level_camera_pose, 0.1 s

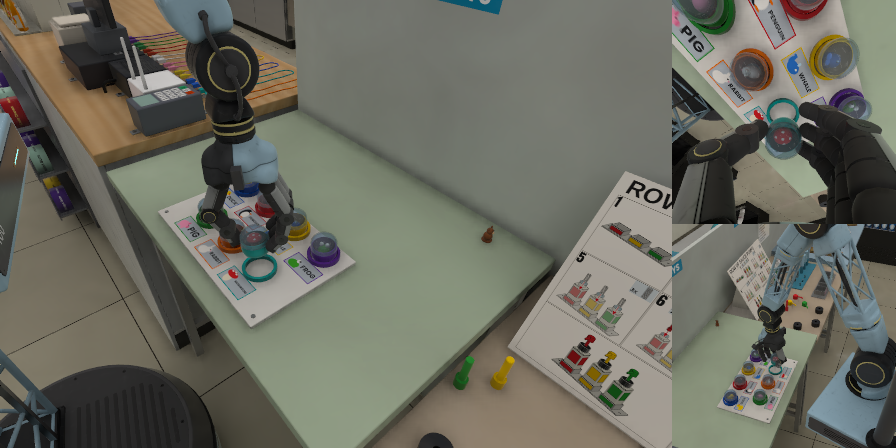R -130 460 511, 6 99 -9, 99 -5 12, 41, tips 0 -33 176, 30 28 177, 0 31 178, -30 29 177. Base. Camera 548, 2 65 76, 100 -2 0
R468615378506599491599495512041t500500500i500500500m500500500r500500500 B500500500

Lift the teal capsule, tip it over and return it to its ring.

R468619377504600497599496512026t500509498i500498500m500492498r500496499
